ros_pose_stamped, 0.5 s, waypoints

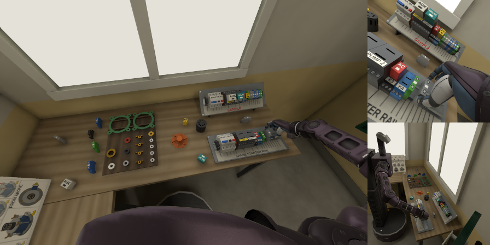R 495 -407 74, -4 17 -99, 96 26 0, 27, tips 13 11 105, 13 63 106, 6 38 53, -9 35 47, -18 35 42. Base. Camera 122 2 665, 56 5 -83, 8 -100 0
pose: {position: {x: 0.4946, y: -0.4069, z: 0.0738}, orientation: {x: -0.605, y: -0.792, z: -0.053, w: 0.068}}
gripper: {position: 0.0273}
thumb: {thumb_x: 0.0125, thumb_y: 0.0108, thumb_z: 0.1045}
index: {index_x: 0.0132, index_y: 0.0631, index_z: 0.1055}
middle: {middle_x: 0.0057, middle_y: 0.0382, middle_z: 0.0525}
ring: {ring_x: -0.0088, ring_y: 0.0351, ring_z: 0.0468}
little: {little_x: -0.0183, little_y: 0.0351, little_z: 0.0424}
base: {forward: 0.0000, left: 0.0000, turn_left: 0.000}

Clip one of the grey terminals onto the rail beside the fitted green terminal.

pose: {position: {x: 0.4934, y: -0.3956, z: 0.0683}, orientation: {x: -0.609, y: -0.788, z: -0.059, w: 0.074}}
gripper: {position: 0.0121}
thumb: {thumb_x: 0.0135, thumb_y: 0.0249, thumb_z: 0.1027}
index: {index_x: 0.0144, index_y: 0.0494, index_z: 0.1027}
middle: {middle_x: 0.0057, middle_y: 0.0377, middle_z: 0.0532}
ring: {ring_x: -0.0085, ring_y: 0.0349, ring_z: 0.0470}
little: {little_x: -0.0179, little_y: 0.0351, little_z: 0.0423}
